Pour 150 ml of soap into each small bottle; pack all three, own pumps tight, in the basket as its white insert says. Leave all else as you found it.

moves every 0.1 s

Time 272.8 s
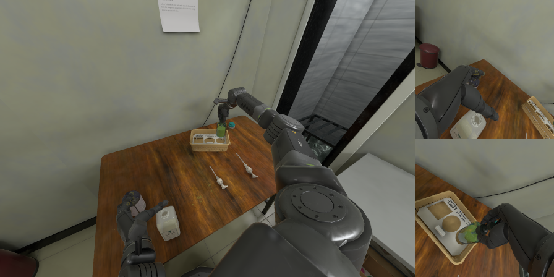C539 R527616438500600500465500594022t515528625i521565626m504564626r487558622l472560609e568570344 L457611304515542590599500483096t515512623i522394624m504394626r487393621l472398604e447638199 E458538

Rt502513497i500492498m500496499
hold
Rt501510498m501497499
Rt500508498i499494498
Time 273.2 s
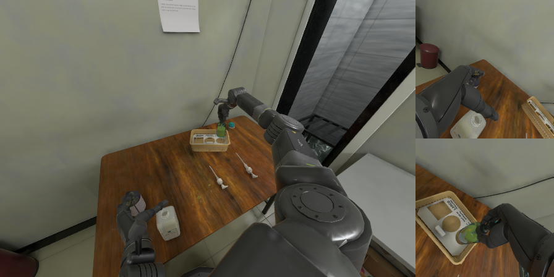C539 R527616438500600500465500594021t516528625i521565626m504563626r487558622l472560609e568570344 L457611304515542590599500483096t515512623i522394624m504394626r487393621l472398604e447638199 E458538

Rt500507499
Rt500506499i500496499m500498499
hold
Rt500506498m500499499
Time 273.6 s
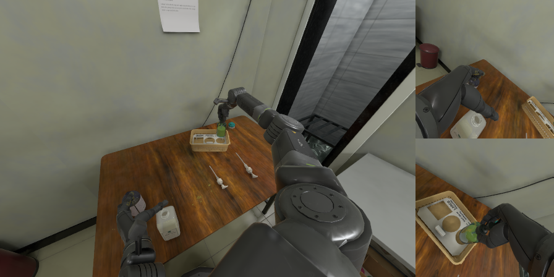C539 R527616438500600500465500594022t515527625i521565626m504563625r487558622l472560609e568570344 L457611304515542590599500483096t515512623i522394624m504394626r487393621l472398604e447638199 E458538

Rt500505499
Rt500504499i499496499
Rt501506499
Rt501511497i499494498m500497499
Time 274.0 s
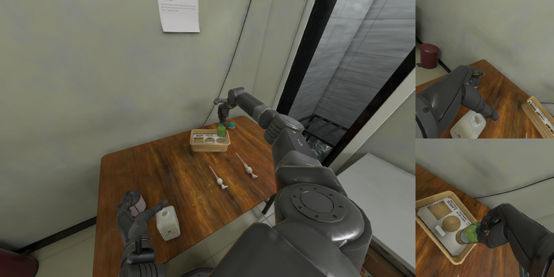C539 R527616438500600500465500594022t515527625i521565626m504563625r487558622l472560609e568570344 L457611304515542590599500483096t515512623i522394624m504394626r487393621l472398604e447638199 E458538

Rt502514496i500492498
Rm500496499
Rt501515496i499490498
Rm500495498
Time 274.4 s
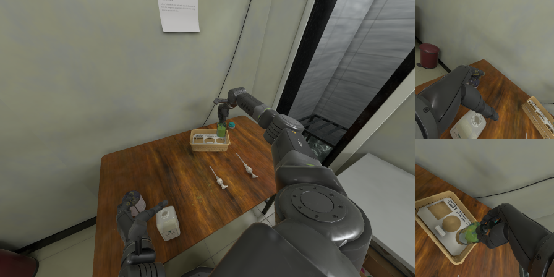C539 R527616438500600500465500594021t516529624i521566626m504564625r487558622l472560609e568570344 L457611304515542590599500483096t515512623i522394624m504394626r487393621l472398604e447638199 E458538

Rt501513496i499490497
R499499499t501511497i500491497
R499501500499501500500t500509498i500492498m501496499
R500505501i500493498m501497499
